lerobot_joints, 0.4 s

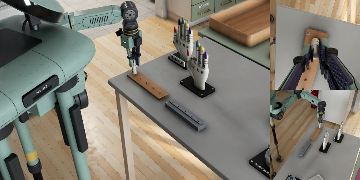R joints -64 103 82 108 75 93 -129, 688 68 78, 0 0 -100, 99 -11 0, 16. Torso joints 593. Base. Camera -509 -884 1034, 63 51 -59, 58 -81 -7
{"j1.pos": -63.9, "j2.pos": 102.9, "j3.pos": 82.4, "j4.pos": 107.9, "j5.pos": 75.2, "j6.pos": 93.1, "j7.pos": -128.7, "grip.pos": 13, "t1.pos": 593.0, "forward.pos": 0.0, "left.pos": 0.0, "turn_left.pos": 0.0}

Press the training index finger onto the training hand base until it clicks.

{"j1.pos": -58.3, "j2.pos": 108.2, "j3.pos": 78.3, "j4.pos": 102.5, "j5.pos": 69.5, "j6.pos": 97.0, "j7.pos": -130.8, "grip.pos": 7, "t1.pos": 593.1, "forward.pos": 0.0, "left.pos": 0.2, "turn_left.pos": 0.0}
